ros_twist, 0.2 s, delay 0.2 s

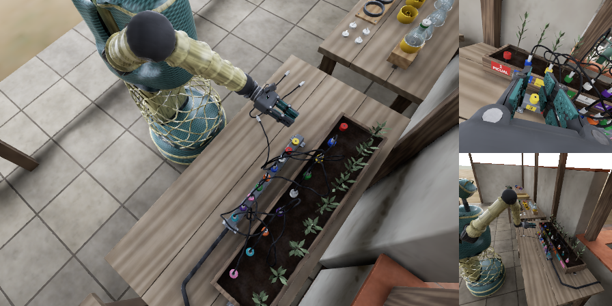R 749 -36 152, 97 3 -26, 4 -100 4, 26. Camera 931 -605 1100, -28 30 -91, 81 59 -5

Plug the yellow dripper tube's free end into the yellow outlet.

twist: {linear: {x: -0.069, y: 0.010, z: 0.002}, angular: {x: -0.70, y: 0.70, z: 1.06}}
gripper: {position: 0.026}
